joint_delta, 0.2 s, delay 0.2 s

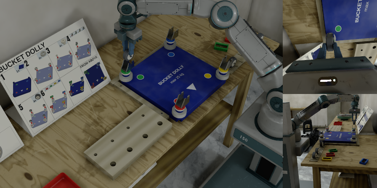R joints -86 -52 -123 56 -42 89 131, 275 -601 175, 0 0 -100, 1 100 0, 21. Torso joints 451. Base. Camera 1160 257 1200, -52 -46 -72, -67 74 1

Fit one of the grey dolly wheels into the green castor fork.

R506497500519498483507479 B500500500
